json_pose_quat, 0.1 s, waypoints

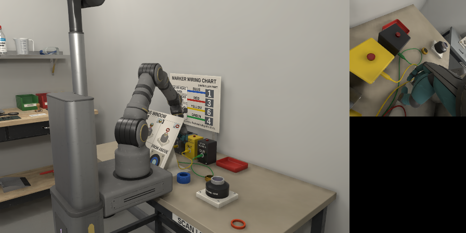R 458 186 108, 6 34 -94, -13 -93 -35, 9, tips 14 24 91, 15 55 92, 5 36 62. Base. Camera -445 -854 531, 62 75 -21, 77 -64 0
{"arm": {"position": [0.458, 0.186, 0.108], "rotation": [0.175, -0.982, 0.067, -0.017], "gripper": 0.009, "thumb": [0.014, 0.024, 0.091], "index": [0.015, 0.055, 0.092], "middle": [0.005, 0.036, 0.062]}, "base": [0.000, 0.000, 0.000]}

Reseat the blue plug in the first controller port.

{"arm": {"position": [0.458, 0.184, 0.108], "rotation": [0.176, -0.982, 0.070, -0.018], "gripper": 0.010}, "base": [0.003, 0.027, 0.000]}
